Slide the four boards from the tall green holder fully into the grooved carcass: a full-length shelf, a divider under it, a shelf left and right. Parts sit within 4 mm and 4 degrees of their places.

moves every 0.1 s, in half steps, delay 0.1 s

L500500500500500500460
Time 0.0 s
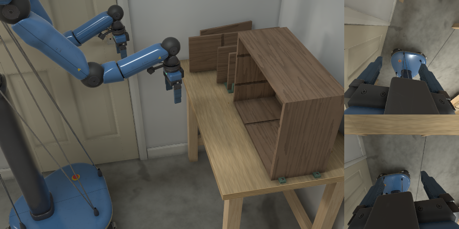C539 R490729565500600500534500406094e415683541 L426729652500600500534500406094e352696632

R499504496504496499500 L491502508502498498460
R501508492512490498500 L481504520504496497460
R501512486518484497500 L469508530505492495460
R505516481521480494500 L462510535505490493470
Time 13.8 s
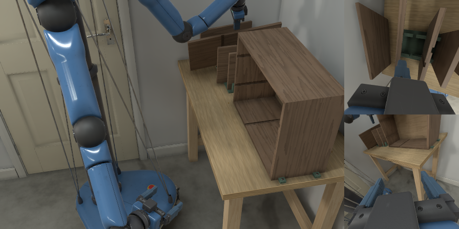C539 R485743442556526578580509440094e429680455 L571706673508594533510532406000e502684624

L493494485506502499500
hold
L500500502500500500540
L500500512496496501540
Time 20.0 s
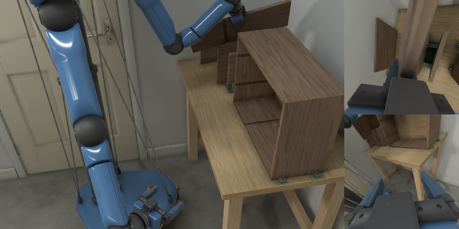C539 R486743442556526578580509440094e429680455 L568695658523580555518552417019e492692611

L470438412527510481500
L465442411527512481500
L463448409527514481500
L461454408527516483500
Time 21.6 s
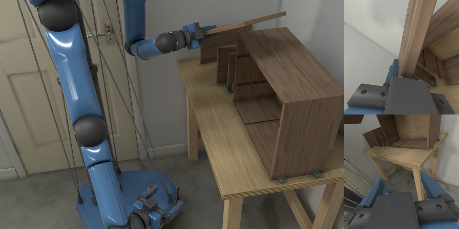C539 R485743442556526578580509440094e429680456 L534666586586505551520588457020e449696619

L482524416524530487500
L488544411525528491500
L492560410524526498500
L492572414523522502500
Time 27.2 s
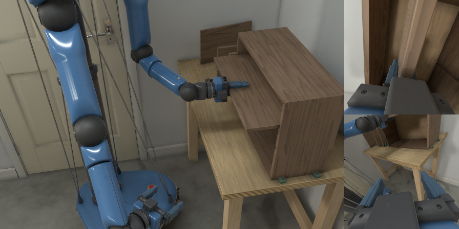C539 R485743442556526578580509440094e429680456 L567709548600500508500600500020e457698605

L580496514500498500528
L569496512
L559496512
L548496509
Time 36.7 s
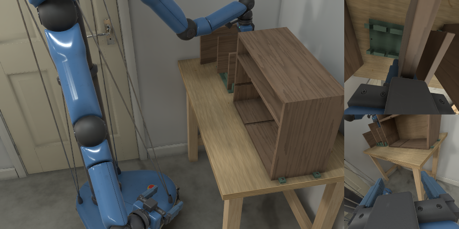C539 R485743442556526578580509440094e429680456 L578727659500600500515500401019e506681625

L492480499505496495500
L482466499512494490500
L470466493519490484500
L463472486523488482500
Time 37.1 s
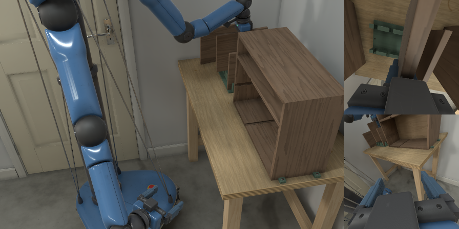C539 R486743442556526578580509440094e429680456 L575723659505600507519506402019e503684623

L456474480525488481500
L450472473527486481500
L445468465527486479500
L441464458527486479500
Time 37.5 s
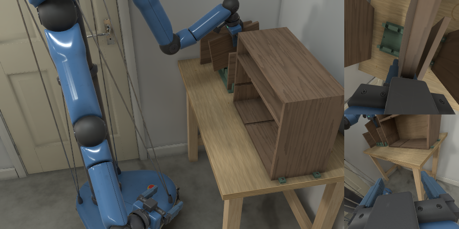C539 R485743442556526578580509440094e429680456 L565718654518594528531521407019e488693613

L436460449525486479500
L435458443525486479500
L434460437527488479500
L434460431526490477500
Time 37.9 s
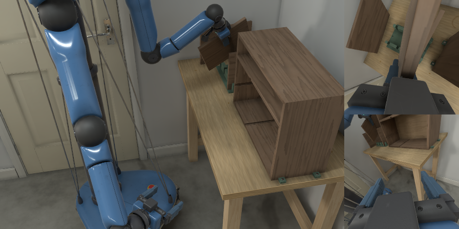C539 R485743442556526578580509440094e429680456 L552709642529583548545533417019e467698604

L436460428524490475500
L440462430524492473500
L447470432521496472500
L455478433519500470500
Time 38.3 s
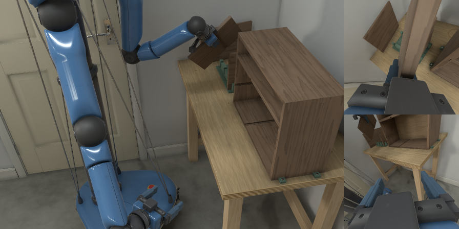C539 R485743442556526578580509440094e429680456 L538701627540565565557537427019e446697604

L461488434517500468500
L468498435514502467500
L474512434512506465500
L476524433508508464500
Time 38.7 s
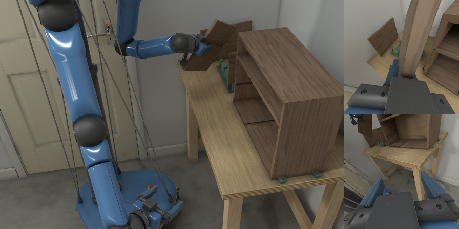C539 R485743442556526578580509440094e429680456 L530699613555545571565530430019e437694618

L478534435506508464500
L482542436504508465500
L490550437504512467500
L498554435502514467500
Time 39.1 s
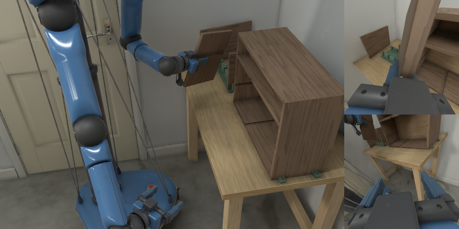C539 R485743442556526578580509440094e429680456 L525707598569526568566514427019e443693627

L507558430502518469500
L515562424503522471500
L516564420502526477500
L513566416501530484500
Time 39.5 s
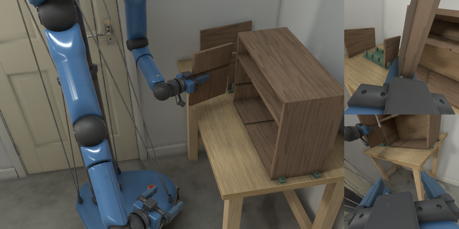C539 R485743442556526578580509440094e429680456 L527720583582507556556501417019e450695623

L504564420502534489500
L494560426503536493500
L490556433504536497500
L491552441504534499500
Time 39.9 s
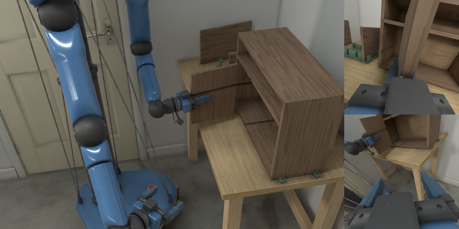C539 R485743442556526578580509440094e429680456 L528734566594500533533498406019e455697616

L511538459502526500500
L535524479502516500500
L544510496502508500500
L540502505
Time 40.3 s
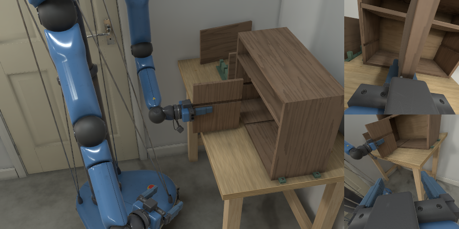C539 R485743442556526578580509440094e429680456 L532741558599500516516499401019e456697614

L523498506
L507496503
hold
hold
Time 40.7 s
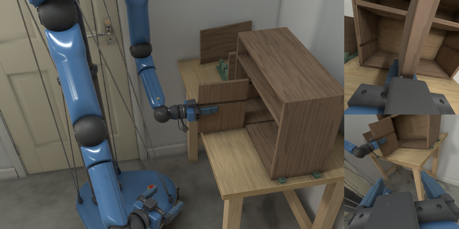C539 R485743442556526578580509440094e429680456 L536742559599500515515500401019e455698613

hold
L502496502501498496500
L504496501
L506496501501500496500
L506498501501500494500
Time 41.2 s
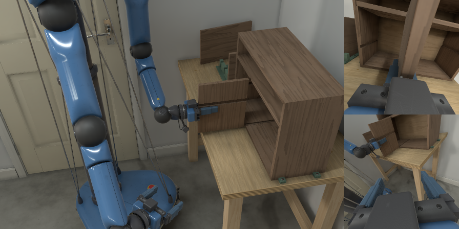C539 R485743442556526578580509440094e429680456 L536741559599499516516500401019e455698612

L507496503
L509496502500500498500
L511496502
L511496502
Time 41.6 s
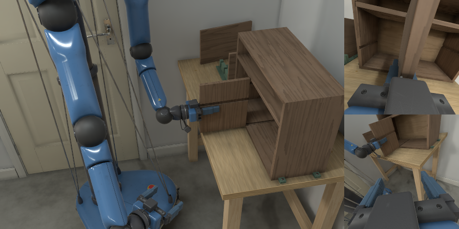C539 R485743442556526578580509440094e429680456 L538741559599497516516500401019e455698611

L511496502
L510496500
L506498501
hold
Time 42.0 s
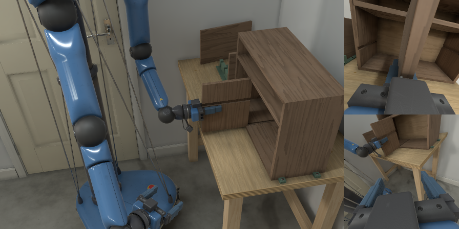C539 R485743442556526578580509440094e429680455 L541741560599497516516500401019e455698610

hold
hold
L513496504
L529496505
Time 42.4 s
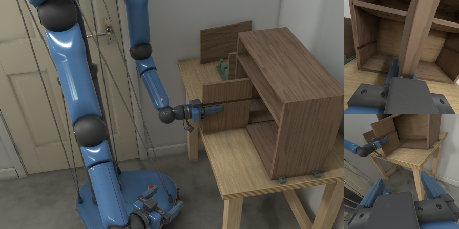C539 R485743442556526578580509440094e429680456 L541742560599497516516500401019e455698610

L544496506
L554498508
L565496510
L574496513
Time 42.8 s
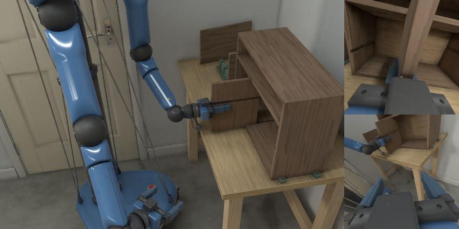C539 R485743442556526578580509440094e429680455 L552741561599497516516500401019e456698607

L582496513
L586496515
L586496515
L580498514500500500528
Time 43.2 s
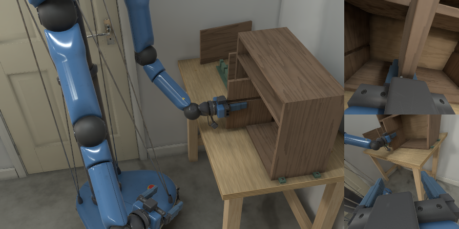C539 R485743442556526578580509440094e429680456 L570741564599497516516500401019e461698600

L569498512
L559498510
L548496509
L538496507
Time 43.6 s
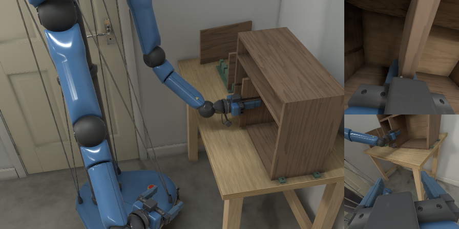C539 R485743442556526578580509440094e429680456 L585741567599497516516500401024e471697594

L525500505
L521500502
L517502503
L517500503
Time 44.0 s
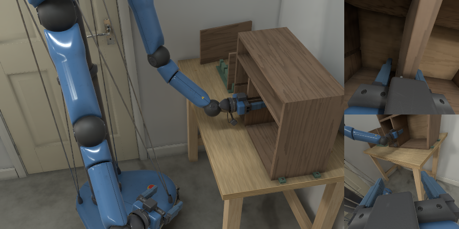C539 R485743442556526578580509440094e429680456 L590741568599497515515500401048e476696592

hold
L506500501
hold
hold
L475500496
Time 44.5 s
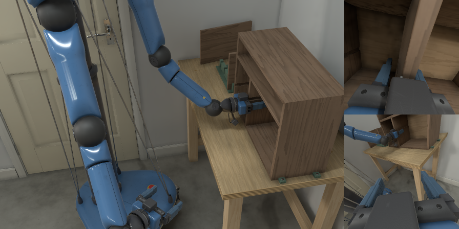C539 R485743442556526578580508440094e429680455 L591741568599498515515500401048e477696591

L443502490
L414504487
L400498488500498500500
L403492504497492505500
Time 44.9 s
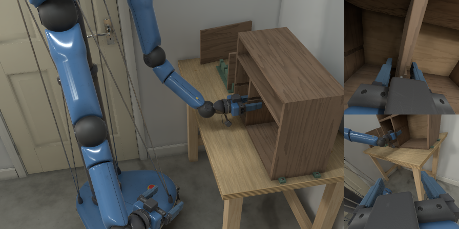C539 R486743442556526578580509440094e429680455 L581742566599498515515500401048e469697595

L418484519496484511500
L441478535493478518500
L460476548492476524500
L471474550491476528500
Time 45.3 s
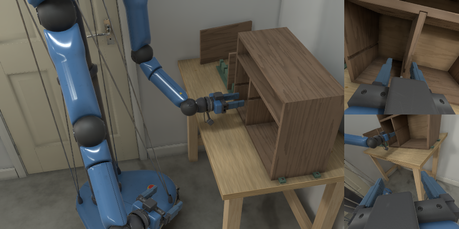C539 R485743442556526578580509440094e429680455 L562739569596506526526498403048e456698605

L473472550491478530500
L474470556491478530500
L475468562493478530500
L480466567495476529500
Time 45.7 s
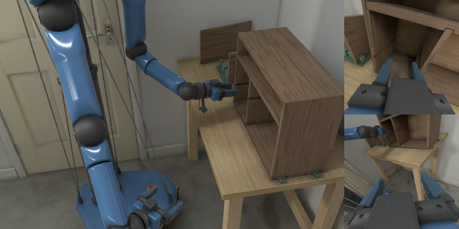C539 R485743442556526578580509440094e429680455 L556733581587529540542500409048e449697611

L481464575495476529500
L484464580494478532500
L485464584494480532500
L486462590494486534500
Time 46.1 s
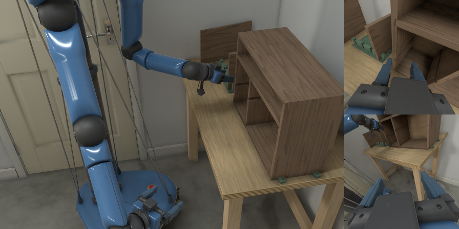C539 R485743442556526578580509440094e429680455 L552725597570550551556507417048e445697612

L486458592492490534500
L487456594490494534500
L489456594488500533500
L496458590485508531500
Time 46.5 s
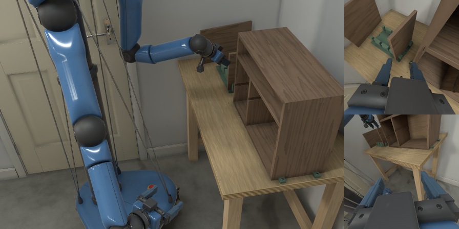C539 R485743442556526578580509440094e429680455 L549716617550569552559517421048e445697606

L507464582483514530500
L527476568480518526500
L547490554480522522500
L573502542481526518500
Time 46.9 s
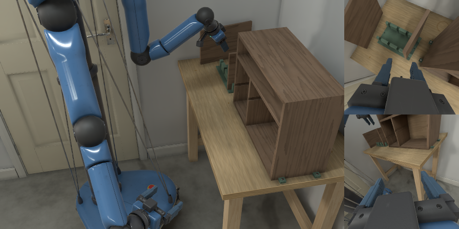C539 R485743442556526578580509440094e429680455 L550709634538585537547517413048e459698602

L591508530483526515500
L597510519482524511500
L594508511483522509500
L579504508485518507500
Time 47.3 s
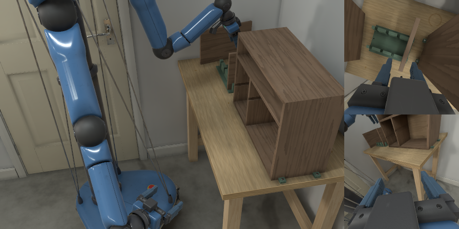C539 R485743442556526578580509440094e429680455 L569710641532593517527508404048e483695610

L562500503487514504500
L533498500492508501500
L510498500
hold
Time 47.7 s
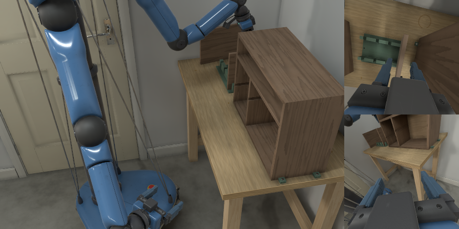C539 R485743442556526578580509440094e429680456 L582711642529595505517500401048e497689616

hold
L496522499500500510500
L494546499498500523500
L494562499495500529500
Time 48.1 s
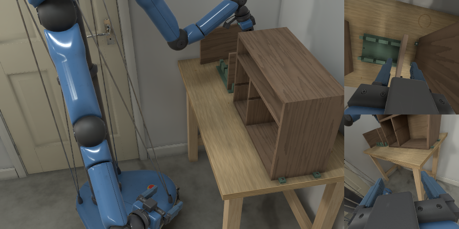C539 R485743442556526578580509440094e429680456 L582713642527596504516500401048e497689616

L494566499494500532483
L494570499495500527500
L494570499498500521500
L496566499
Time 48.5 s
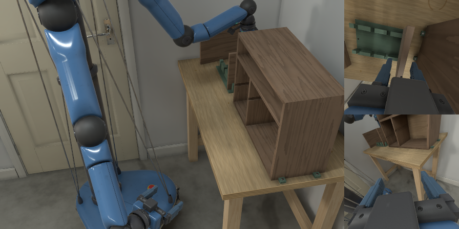C539 R485743442556526578580509440094e429680456 L581727642505600500516500401048e503685617

L498558498
L500544500
L500530500
L500516500
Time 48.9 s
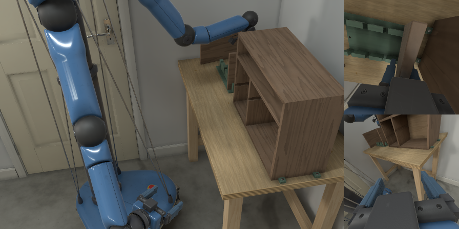C539 R485743442556526578580509440094e429680456 L580740642500600500516500401031e504685617

hold
L500500500
L500500500500500500469
hold
L500498500
hold
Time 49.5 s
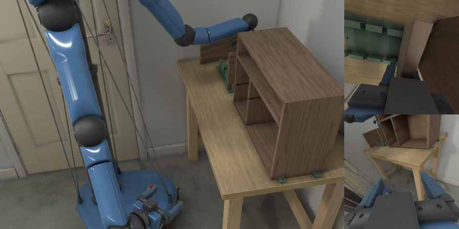C539 R485743442556526578580509440094e429680456 L580742642500600500516500401031e504685617

hold
hold
L500498500
L500484500
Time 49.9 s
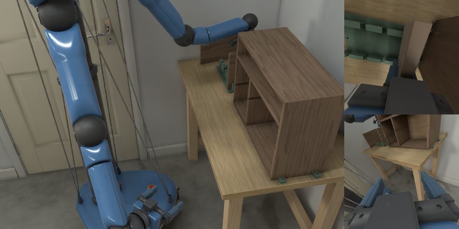C539 R485743442556526578580509440094e429680456 L580742642500600500516500401019e504685617

L500468500
L500452500
L498444500
L498442500
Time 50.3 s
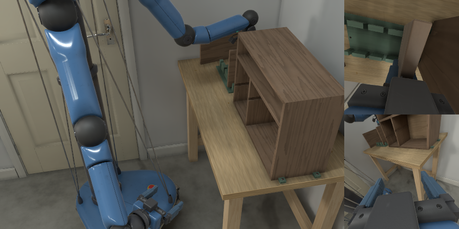C539 R485743442556526578580509440094e429680456 L580737642500600500516500401019e504685617

L500446500
L500466500
hold
hold
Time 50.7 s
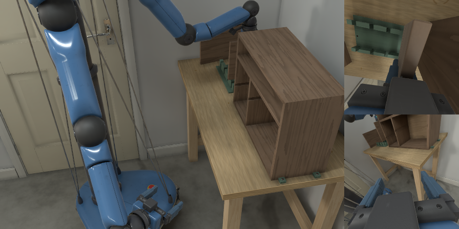C539 R485743442556526578580509440094e429680456 L580727642500600500516500401019e505684617

hold
hold
L481484506506504497500
L457472512511506492500
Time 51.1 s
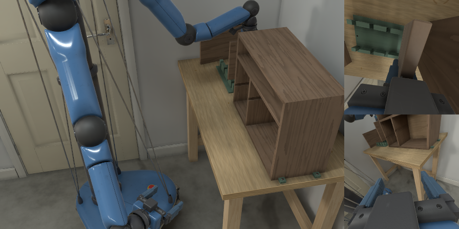C539 R485743442556526578580509440094e429680456 L580727642501600501516501401019e505684617

L431482511518508489500
L412496506524510489500
L402502496528512489500
L401504482531514490500
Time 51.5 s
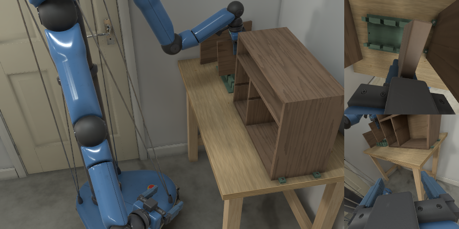C539 R485743442556526578580509440094e429680456 L564724644510598516510515402019e490692612

L406508466531516492500
L414508453530518495500
L424510439530520497500
L432512431528522499500
